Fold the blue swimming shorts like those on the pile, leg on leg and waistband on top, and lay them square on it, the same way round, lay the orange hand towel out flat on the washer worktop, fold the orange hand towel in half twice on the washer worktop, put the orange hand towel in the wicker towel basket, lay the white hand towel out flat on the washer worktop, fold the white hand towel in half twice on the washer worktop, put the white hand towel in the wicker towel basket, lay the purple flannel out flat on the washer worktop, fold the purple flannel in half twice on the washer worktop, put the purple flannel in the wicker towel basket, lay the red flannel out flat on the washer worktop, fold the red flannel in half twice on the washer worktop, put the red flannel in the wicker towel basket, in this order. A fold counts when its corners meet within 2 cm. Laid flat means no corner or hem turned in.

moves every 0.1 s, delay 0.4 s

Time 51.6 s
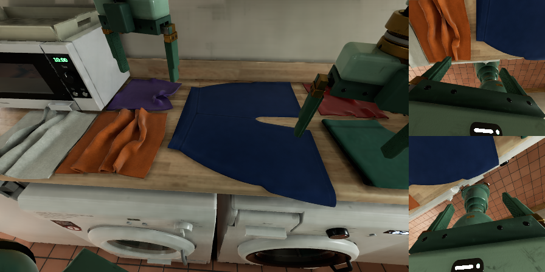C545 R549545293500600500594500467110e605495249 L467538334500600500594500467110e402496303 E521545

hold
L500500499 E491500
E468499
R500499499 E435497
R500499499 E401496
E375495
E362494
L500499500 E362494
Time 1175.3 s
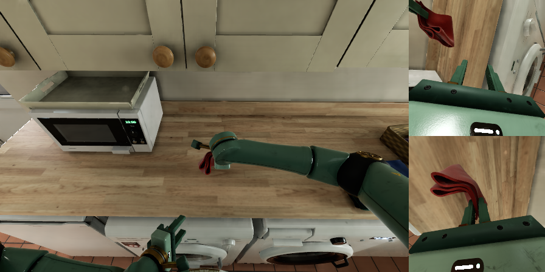C546 R510626353499581558499442581009e578573297 L479650295538554576501581442043e391593257 E500546

hold
hold
hold
hold
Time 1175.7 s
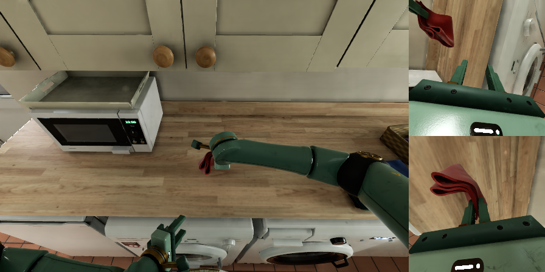C546 R511626353499581558499442581009e578573297 L479650295538554576501581442043e391593257 E500546

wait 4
R500504498500500500500
R500509497501500500500
R500513495502500500500
R501514492503500500500
R501512490504500500500
R501510489505500500500
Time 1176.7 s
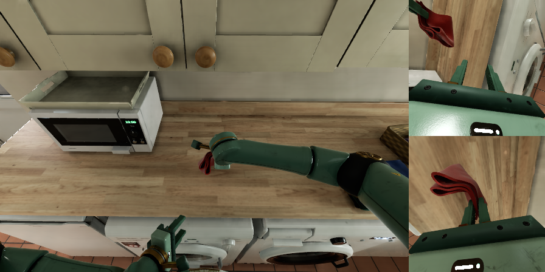C546 R511627353499581558499442581009e578574297 L479650295538554576501581442043e391593257 E500546

R502509487505500500500
R503508486506500500500e506507493
R504507486507500500500
R504508485507500500500
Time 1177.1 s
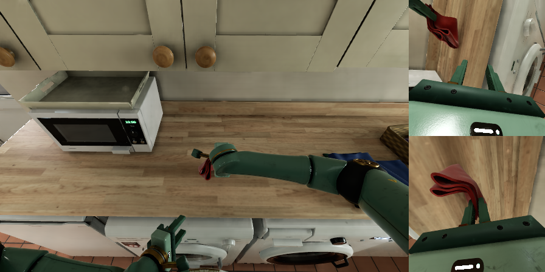C546 R511633349499578563499437578009e579579294 L479650295538554576501581442043e391593257 E500546

R503509486507500500500
R503509487507500500500
R503509488507500500500
R503509488508500500500
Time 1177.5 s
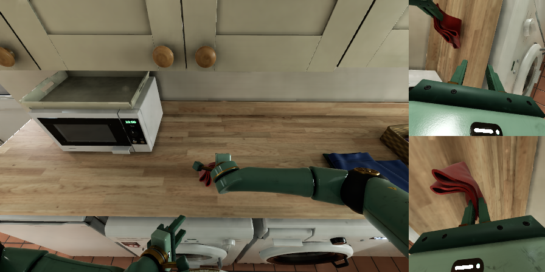C546 R512636343499572569499431572009e582582290 L479650295538554576501581442043e391593257 E500546

R503508489508500500500
R502507490506500500500
R501505493504500500500
R501504496504500500500
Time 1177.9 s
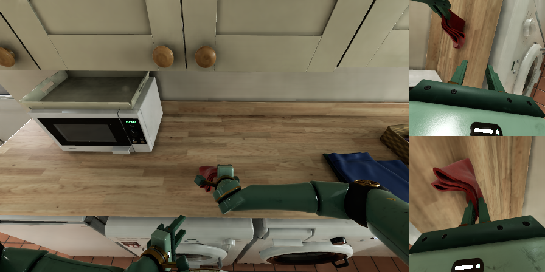C546 R513640338499566575500425566009e583586287 L479650295538554576501581442043e391593257 E500546

hold
R500500499
hold
hold
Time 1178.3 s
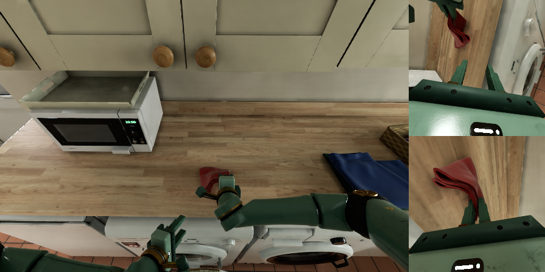C546 R514643334499559581500419559009e583590283 L479650295538554576501581442043e391593257 E500546

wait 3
R502502497502500500500
R503505494504500500500
R504507492506499499500
R505508491507500499500
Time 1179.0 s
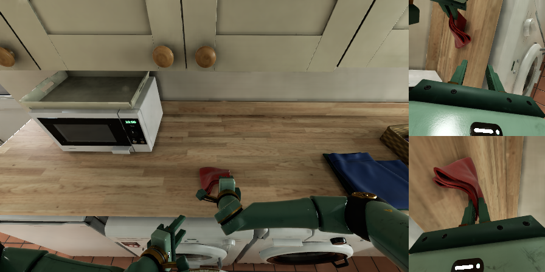C546 R515644334499558582500418558009e583590282 L479650295538554576501581442043e391593257 E500546

R505509491508500500500
R505509491508500500500
R505509490508500500500
R505509491508500500500
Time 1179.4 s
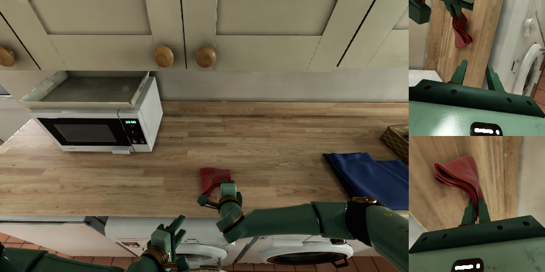C546 R516647331499552585499415552009e583592279 L479650295538554576501581442043e391593257 E500546

R505509491508500500500
R505509491509500500500e496507493
R505509491509500500500
R504510491509500500500
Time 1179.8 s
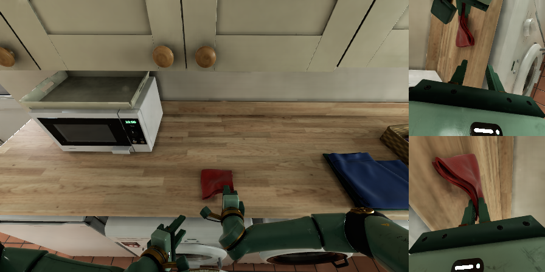C546 R518651328499542591500409542009e583596275 L479650295538554576501581442043e391593257 E500546

R504510491509500500500
R504509491508500500500
R504508492507500500500
R503507493506500500500
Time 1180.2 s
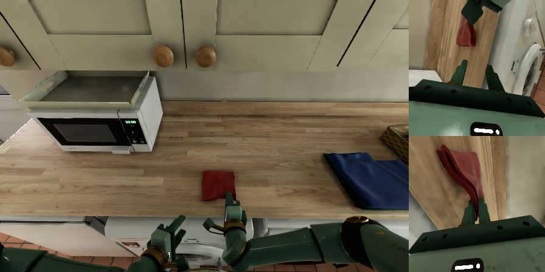C546 R521655324499530595500405530009e581599271 L479650295538554576501581442043e391593257 E500546

R503505494505500500500
R502503496504500500500
R501501498
hold
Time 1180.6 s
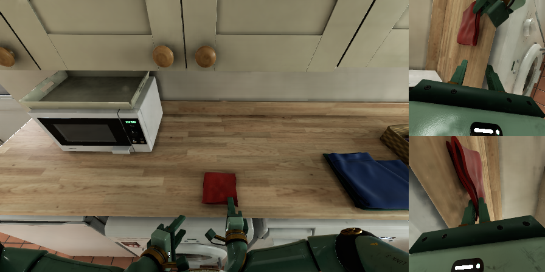C546 R522658321499521598500402521009e579602268 L479650295538554576501581442043e391593257 E500546

hold
R500498500500500500510
R500496500500500500520
R500496500
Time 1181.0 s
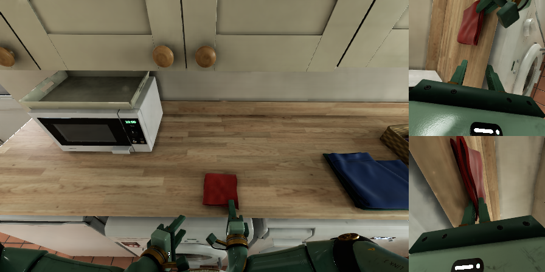C546 R523660320499517598500402517009e578604265 L479650295538554576501581442043e391593257 E500546

R500499499499500500505
R500499495
R500500491
R500500489
R500499490498500500500
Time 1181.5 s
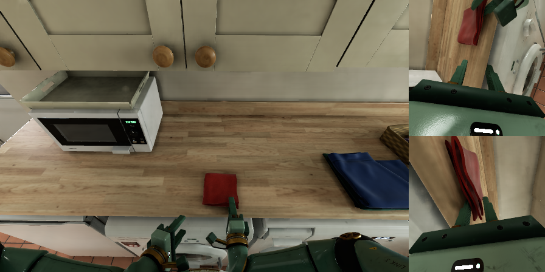C546 R523657320499516599500401516031e579603266 L479650295538553576501581442043e391593257 E500546

R500499492
R500499493499500500500
R500499492499500500500
R501499492498500500500
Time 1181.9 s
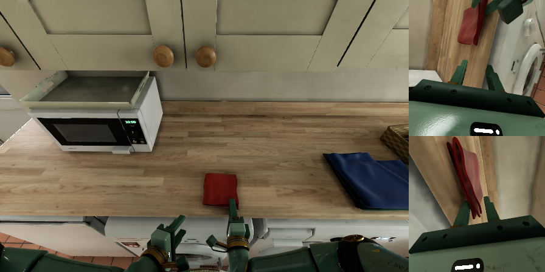C546 R523657317499517599500401517032e580604264 L479650295538553576501581442043e391593257 E500546

R501499492497500500500
R500498492496500500500
R500498492496500500500
R500498493497500500497e503497502
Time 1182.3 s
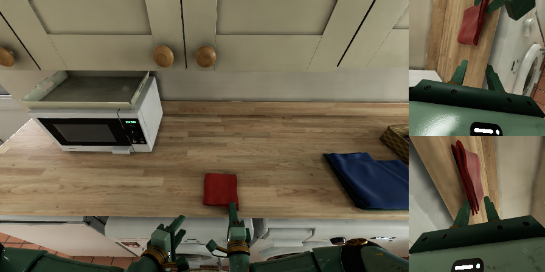C546 R523657313499520598500402520032e582604262 L479650295538553576501581442043e391593257 E500546

R500498494497500500500
R500497495497500500500
R500498496
R500498497499500500500
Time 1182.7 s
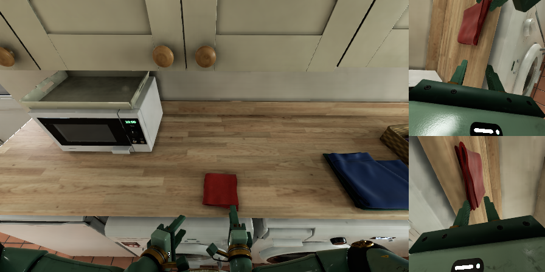C546 R523656310498525597500403525031e584603262 L479650295538553576501581442043e391593257 E500546

hold
hold
hold
R501496501498500500497
